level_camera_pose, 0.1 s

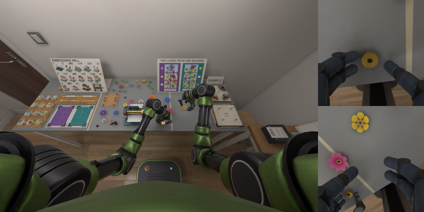R 197 668 421, 0 100 0, 84 0 -55, 38, tips 0 -28 146, 12 27 147, -12 28 147. L 35 769 341, 0 100 0, 97 0 -26, 38, tips 0 28 146, 12 -27 147, -12 -27 147. Base. Head 0 57. Camera 800, 0 84 54, 100 0 0
R549667355500600500584500445038t500500500i500500500m500500500 L509692335500600500597500474038t500500500i500500500m500500500 B500500500 E500500

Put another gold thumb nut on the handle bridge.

L509696335500600501597500474038
